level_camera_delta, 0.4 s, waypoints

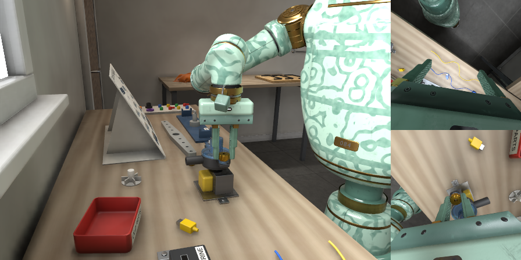R 65 246 614, 0 100 0, -100 0 -5, 24. L 380 80 375, 1 100 1, 60 0 -80, 110. Base. Camera 366, 0 30 95, 100 0 0

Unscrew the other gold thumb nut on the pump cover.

R500500499499513500515 L499500499500501500500 B500500500
